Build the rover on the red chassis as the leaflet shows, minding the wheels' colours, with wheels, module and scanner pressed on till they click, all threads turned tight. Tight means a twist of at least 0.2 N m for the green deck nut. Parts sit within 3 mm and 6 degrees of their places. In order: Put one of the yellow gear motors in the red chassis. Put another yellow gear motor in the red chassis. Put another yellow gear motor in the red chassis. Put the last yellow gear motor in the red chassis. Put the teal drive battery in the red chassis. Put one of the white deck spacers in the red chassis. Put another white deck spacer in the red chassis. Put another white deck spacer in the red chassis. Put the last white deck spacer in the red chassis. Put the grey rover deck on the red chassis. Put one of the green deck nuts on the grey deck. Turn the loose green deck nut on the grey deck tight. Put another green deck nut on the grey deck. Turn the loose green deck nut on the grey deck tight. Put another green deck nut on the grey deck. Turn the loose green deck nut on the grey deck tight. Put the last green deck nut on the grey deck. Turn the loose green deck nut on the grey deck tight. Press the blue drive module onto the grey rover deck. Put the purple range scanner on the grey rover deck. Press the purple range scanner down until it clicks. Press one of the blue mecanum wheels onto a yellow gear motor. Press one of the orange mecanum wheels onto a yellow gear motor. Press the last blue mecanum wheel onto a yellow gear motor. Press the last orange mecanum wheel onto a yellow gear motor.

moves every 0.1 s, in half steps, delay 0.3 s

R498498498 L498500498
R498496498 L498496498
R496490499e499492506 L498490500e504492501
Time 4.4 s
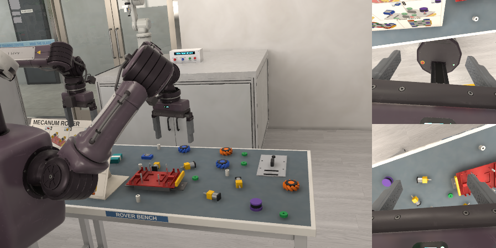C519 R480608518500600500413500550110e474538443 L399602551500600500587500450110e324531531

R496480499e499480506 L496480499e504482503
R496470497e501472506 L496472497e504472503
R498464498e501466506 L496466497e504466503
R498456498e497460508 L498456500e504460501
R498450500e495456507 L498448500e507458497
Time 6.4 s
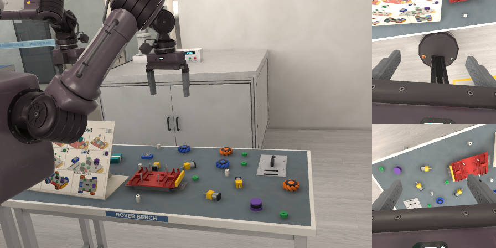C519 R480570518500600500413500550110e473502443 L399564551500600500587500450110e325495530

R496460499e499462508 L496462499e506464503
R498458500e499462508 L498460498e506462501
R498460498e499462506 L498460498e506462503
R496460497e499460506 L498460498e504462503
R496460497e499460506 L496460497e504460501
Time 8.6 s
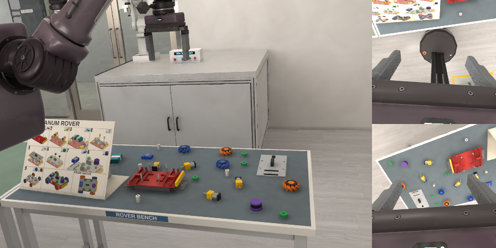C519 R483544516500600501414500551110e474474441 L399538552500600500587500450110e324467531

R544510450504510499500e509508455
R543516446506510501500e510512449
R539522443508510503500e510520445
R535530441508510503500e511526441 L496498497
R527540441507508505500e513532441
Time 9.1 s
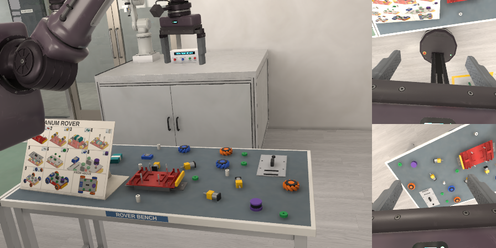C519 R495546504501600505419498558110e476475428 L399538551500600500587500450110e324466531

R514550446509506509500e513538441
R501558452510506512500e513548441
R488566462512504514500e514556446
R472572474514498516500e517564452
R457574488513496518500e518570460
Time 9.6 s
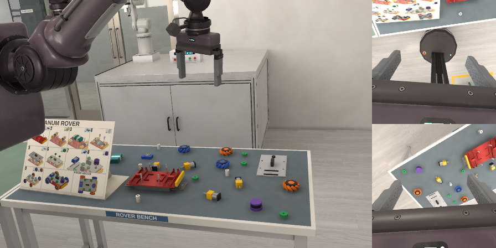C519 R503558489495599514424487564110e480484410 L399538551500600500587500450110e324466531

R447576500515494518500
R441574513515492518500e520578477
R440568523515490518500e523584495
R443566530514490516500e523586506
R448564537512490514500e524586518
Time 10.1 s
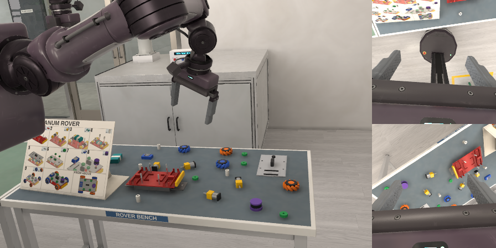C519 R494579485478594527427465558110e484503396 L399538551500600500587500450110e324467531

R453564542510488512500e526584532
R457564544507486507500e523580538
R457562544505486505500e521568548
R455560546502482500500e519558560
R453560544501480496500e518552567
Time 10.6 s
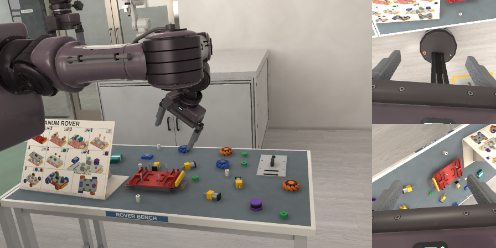C519 R480598496461586534427449545110e490526398 L399537551500600500587500450110e324466531

R451556541499476494500e516538571
R454552538497474491500e514526579
R458546534496474487500e510518578
R466544527496474483500e507512576
R474540522497472481500e505502578
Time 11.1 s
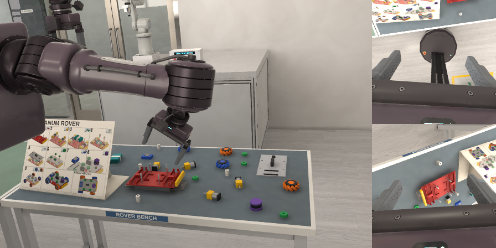C519 R468615508456586526419450529110e495541414 L399538551500600500587500450110e324466531

R483534520495472479500e503492577
R493530517495474477500e499488573
R502526514495476477500e496484568
R508520513495478477500e494478564
R515514510495478477500e493476558
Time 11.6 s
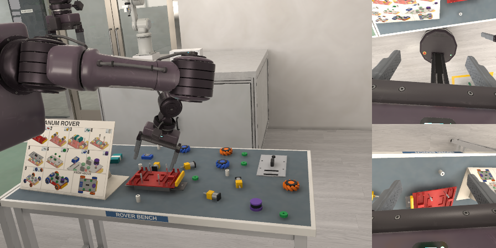C519 R461626516467594512406466508110e497542435 L399538551500600500587500450110e324466531

R519510509495480477500e490482551
R521506509497484479500e492480543
R519506507497486481500e490480539
R519502505498488484500e491486533
R518500505498490486500e492488527
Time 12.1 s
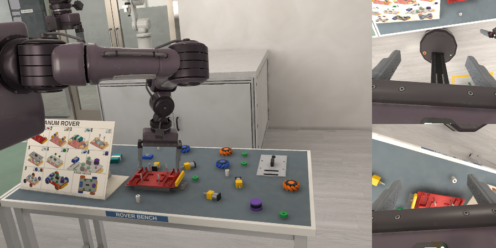C519 R465632520486599503402486488110e496537451 L399537551500600500587500450110e324466531

R514498502498494490500e493490521
R508496503499496494500e496490514 Le506502499
R502500498501498496500
R498498498
hold
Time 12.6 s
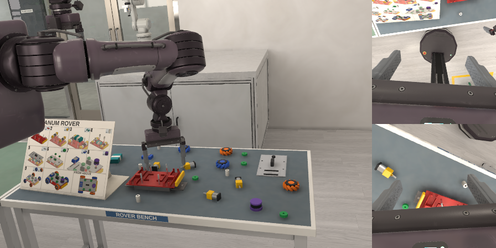C519 R471632521499600500402499479110e494532458 L399537551500600500587500450110e324466532

hold
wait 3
R496498497
R494496497
hold
R498498500
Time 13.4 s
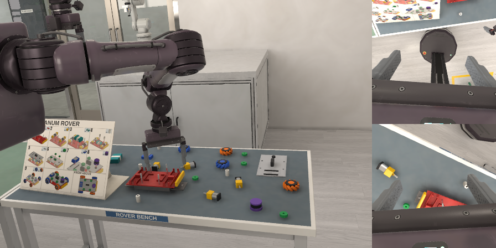C519 R471632521500600500402500479110e494532458 L399538551500600500587500450110e324466531

hold
hold
B503500499
B508500496
B514500493
B521500490
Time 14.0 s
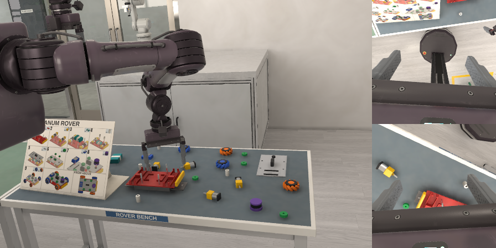C519 R471632521500600500402500479110e494532458 L399538551500600500587500450110e324466531

B527499487
B531499484
B535499483
B539499481
B542499479
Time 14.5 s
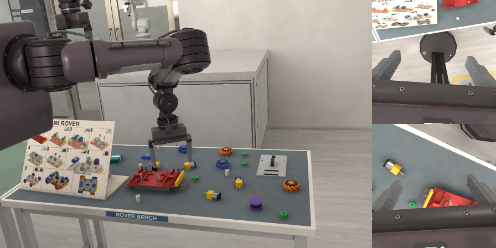C519 R477632526500600500402500482110e499532463 L406537558500600500585500448110e332466540

B544499478
B546499478
B547499478
B547499477
B545499477
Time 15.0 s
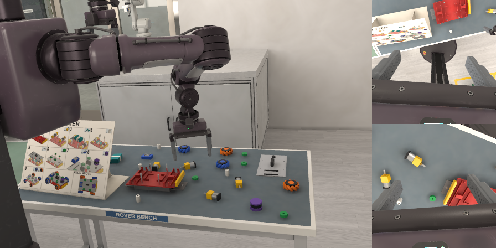C519 R495632536500600500401500489110e511532471 L427537573500600500581500441110e351466561

B543499478
B541499480
B537499482
B533499484
B529500486
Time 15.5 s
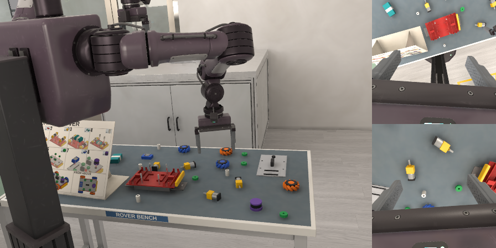C519 R517632546500600500400500498110e527532479 L452538589500600500575500434110e375466584

B524500488
B518500491
B512500494
hold
hold
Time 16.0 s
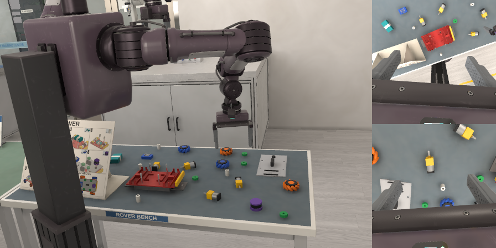C519 R532632552500600500400500504110e538531484 L470538599500600500571500430110e393466598

hold
hold
hold
hold
hold
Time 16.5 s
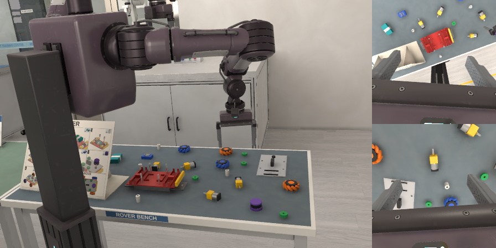C519 R534632552500600500400500505110e540531485 L473537600500600500571500429110e395466601

hold
hold
hold
R496504499500500500460 L494506499500504500460
R498540502500500500460 L491538505502524498460
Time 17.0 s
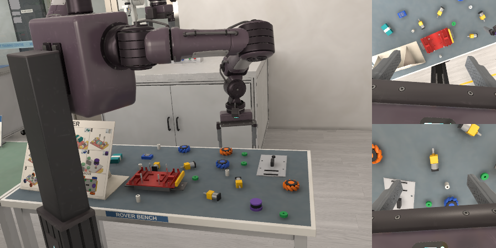C519 R535632553500600500400500505110e540532486 L473538601500600500571500429110e396466601

R499580504500500500460 L485572508503548496460
R499596504 L480592509500562498500e488528537
R499592504500500498460 L478600509500568498460e495526532
R500582502500500498460 L477602507500570500461e501526531
R500564502502498500468 L475600504500568500500
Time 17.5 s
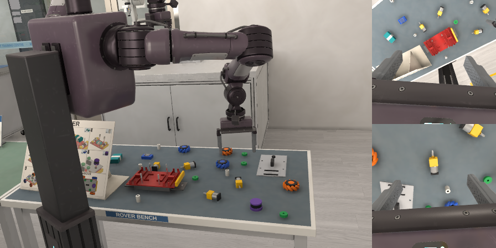C519 R535641553500600500400500505105e539536488 L472546601501600501556500417097e394469605

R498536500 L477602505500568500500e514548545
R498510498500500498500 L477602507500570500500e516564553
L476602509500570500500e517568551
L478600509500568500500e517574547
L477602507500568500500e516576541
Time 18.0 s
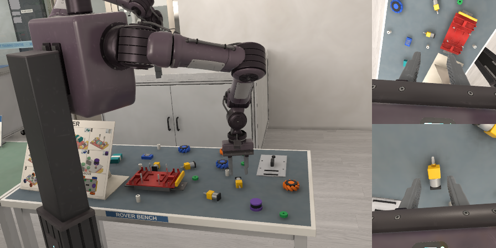C519 R535661554499600500400499504044e537547494 L466575603501600500492500400044e394478615

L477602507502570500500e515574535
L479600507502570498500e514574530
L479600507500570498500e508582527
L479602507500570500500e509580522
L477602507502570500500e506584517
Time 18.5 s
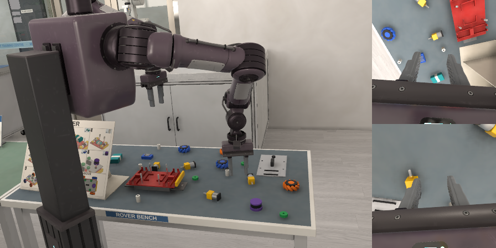C519 R535662554501600500400501505044e537547494 L460604606500600499432499427044e398498627

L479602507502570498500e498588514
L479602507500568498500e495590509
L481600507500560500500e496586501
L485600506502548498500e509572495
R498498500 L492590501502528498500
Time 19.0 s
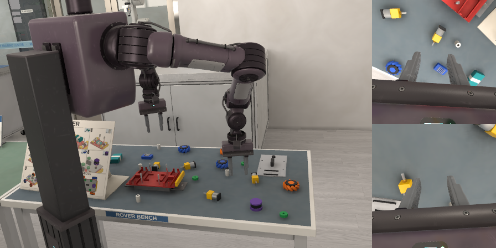C519 R535662554500600500400500505044e537547494 L455633608500600499401500485044e399522633

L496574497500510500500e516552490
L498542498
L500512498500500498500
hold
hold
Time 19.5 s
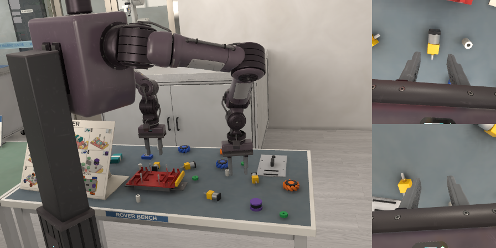C519 R535662554500600500400500505044e536547494 L452660609499600500402499522044e401541632

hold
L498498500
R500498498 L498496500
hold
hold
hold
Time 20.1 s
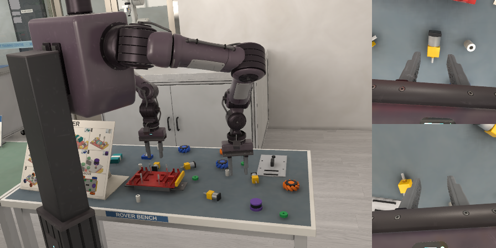C519 R535662554500600500400500505044e537547494 L452661609500600500402500522044e400542631

R537500512
R573500527502498502500
R574498529502496502500e489500547 L498498500
R559498523
R531496511
R506498499
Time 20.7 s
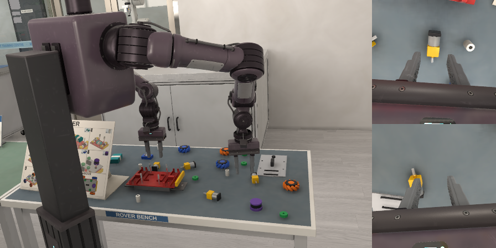C519 R543662557500600500400500504044e536547497 L452661609500600500402500522044e400542632

R499498496500500498500
hold
R498502500
R498522500
R496542497
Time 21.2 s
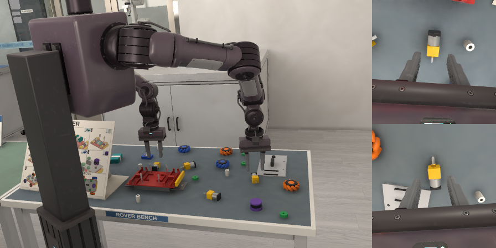C519 R552662560500600500400500503044e535547502 L451661609500600500402500522044e400542632

R496544497
R498534498
R498518498
hold
hold
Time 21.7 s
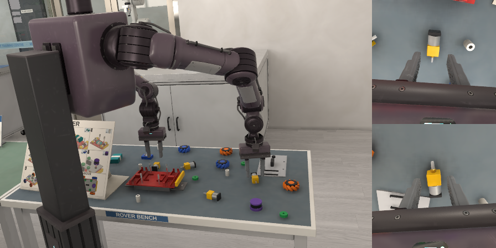C519 R551669560500600500400500503044e532552505 L452661610500600500402500522044e400542632

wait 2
R498498500500500500460
R498498500500500500460
R496498497500500500460
hold
R498498498500500500472
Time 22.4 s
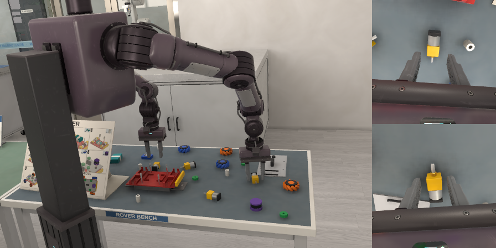C519 R552672560500600500400500503044e531553506 L451661609500600500402500522044e400542632

hold
R492474497
R482434497
R458424496500504498500
R424448493500508500500e515472478
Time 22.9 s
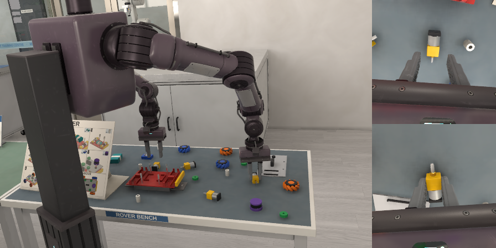C519 R551672560500600500400500503023e531553506 L451661609500600500402500522044e400542632

R402470493500508500500e506490487
R396480493498508500500e501500496
R396484493500510502500e497506504
R398484495500510502500e497506508
R396484493500510500500e494510515
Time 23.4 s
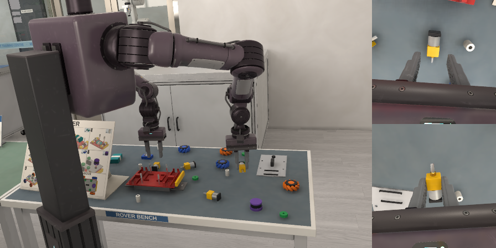C519 R536658559501600501400501507023e536545497 L451661609500600500402500522044e400541632

R396486491500510500500e491514521
R396484493500508500500e488516527
R396484494500508500500e485518532
R396484494500510502500e480518539
R396484493500510502500e478520541
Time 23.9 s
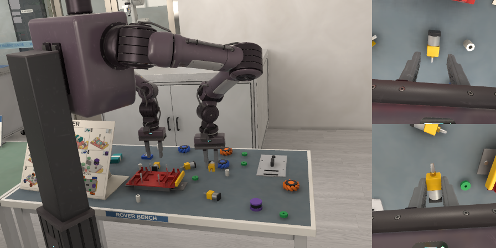C519 R508654557501600500401500517023e535547499 L451661609500600500402500522044e400542632

R398486493500510500500e471524548
R396488491500508500500e464524553
R418508494500506500500
R456542495500504500500
R486548496
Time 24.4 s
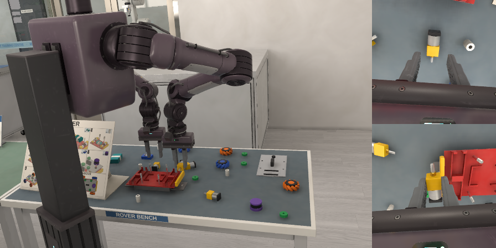C519 R479650556500600500403500526023e529553510 L451661610500600500402500522044e400542632

R499522496
R503504496
hold
hold
R498504500510500512500
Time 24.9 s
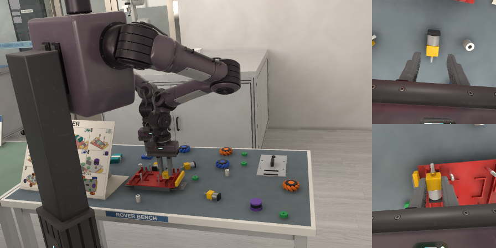C519 R467657555500600500404500529023e523560516 L451661610500600500402500522044e400541632

R500510500521500523500
R505512497519500523500
R503510494512500516500
R501506494505500509500
R497504493 L498500500
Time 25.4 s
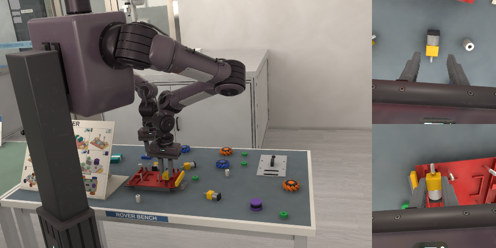C519 R467658556492599507405490528023e527560508 L451661610500600500402500522044e400541632

R496508497498500502500
R498512498496500501500
R502508498496500501500
R505502497496500499500e498494514
R502502498494500497500
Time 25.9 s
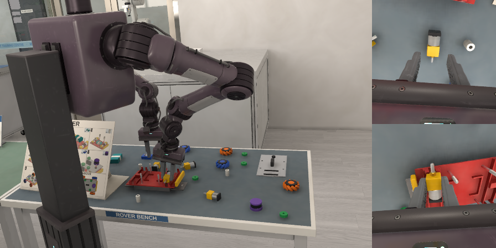C519 R467661555484598512406481528023e529561501 L451661610500600500402500522044e400542632

R502508498491500491500
R500512500489500478500
R498512500488500470500
R496506499493500479500
hold
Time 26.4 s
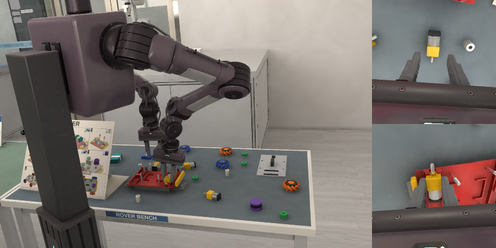C519 R468662555486599506405485529023e527561506 L451661609500600500402500522044e400542632

hold
hold
hold
hold
L500522498
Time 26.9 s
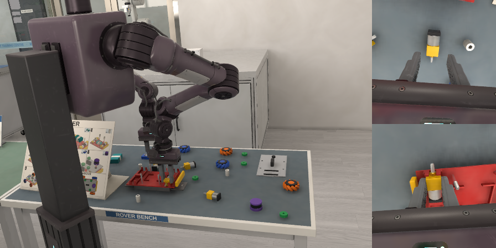C519 R467664555501600500404500529023e521563515 L451661610500600500402500522044e400542632

L501546496
L501548494
L501536496
L500518498
L498504500
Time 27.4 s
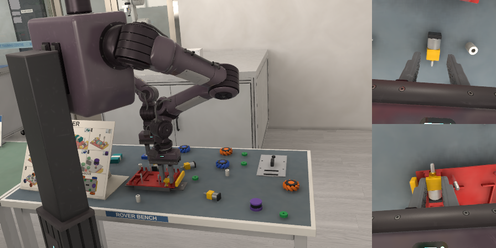C519 R467664555500600500404500529023e521563515 L452666609500600500402500522044e402545630

hold
hold
hold
hold
L501498496
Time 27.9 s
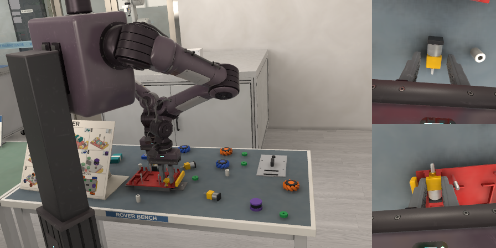C519 R467664555500600500404500529023e521563515 L452672609500600500402500522044e403548629

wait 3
R498500498500500500510 L500500498500500500460
R498500498500500500508 L500500498500500500460
L498498498500500500460
hold
L500498498500500500466
hold
